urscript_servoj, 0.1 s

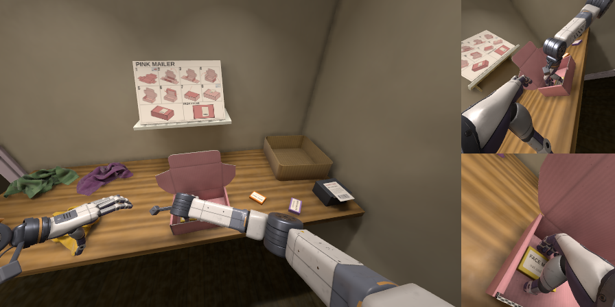R joints 54 -1 -73 71 16 -77 67, 599 99 838, 0 -1 -100, 100 3 0, 77, tips 15 1 125, 21 93 126, 4 94 125, -13 93 122, -27 91 109. L joints 3 44 17 113 86 -77 -39, 476 316 993, 22 -26 -94, -60 73 -34, 96, tips 15 36 106, 21 -129 107, 4 -130 108, -12 -131 104, -31 -125 84. Torso joints 729. Base. Camera 138 -15 1460, 82 -14 -55, -17 -98 0
servoj([0.9348, -0.0103, -1.2692, 1.2457, 0.2833, -1.3402, 1.1660]) # right
rq_move(50) # right
set_thumb([0.015, 0.001, 0.125]) # right
set_index([0.021, 0.093, 0.126]) # right
set_middle([0.004, 0.094, 0.125]) # right
set_ring([-0.013, 0.093, 0.122]) # right
set_little([-0.027, 0.091, 0.109]) # right
servoj([0.0486, 0.7596, 0.2940, 1.9781, 1.5035, -1.3377, -0.6791]) # left
rq_move(0) # left
set_thumb([0.015, 0.036, 0.106]) # left
set_index([0.021, -0.129, 0.107]) # left
set_middle([0.004, -0.130, 0.108]) # left
set_ring([-0.012, -0.131, 0.104]) # left
set_little([-0.031, -0.125, 0.084]) # left
set_torso([0.729])
set_base([0.000, 0.000, 0.0000])

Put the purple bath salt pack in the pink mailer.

servoj([0.9813, -0.0019, -1.2531, 1.3046, 0.3252, -1.4105, 1.1579]) # right
rq_move(53) # right
set_index([0.021, 0.092, 0.126]) # right
set_middle([0.005, 0.093, 0.125]) # right
set_little([-0.028, 0.094, 0.107]) # right
servoj([0.0477, 0.7596, 0.2948, 1.9790, 1.5036, -1.3377, -0.6790]) # left
set_index([0.022, -0.130, 0.107]) # left
set_little([-0.030, -0.125, 0.083]) # left
set_base([0.000, 0.000, -0.0001])
